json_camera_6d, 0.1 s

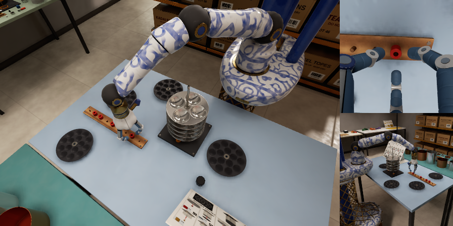R -173 85 781, 4 57 82, 50 70 -51, 40, tips 0 -28 147, 24 14 147, -24 14 146. Base. Camera 1515, -3 -58 -82
{"arm": {"position": [-0.173, 0.085, 0.781], "rotation": [0.864, -0.430, 0.263, 0.502, 0.698, -0.510], "gripper": 0.040, "thumb": [0.000, -0.028, 0.147], "index": [0.024, 0.014, 0.147], "middle": [-0.024, 0.014, 0.146]}, "base": [0.000, 0.000, 0.000]}

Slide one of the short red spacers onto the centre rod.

{"arm": {"position": [-0.174, 0.090, 0.789], "rotation": [0.864, -0.430, 0.263, 0.502, 0.698, -0.510], "gripper": 0.031, "thumb": [0.000, -0.023, 0.147], "index": [0.019, 0.011, 0.147], "middle": [-0.021, 0.012, 0.146]}, "base": [0.000, 0.000, 0.000]}
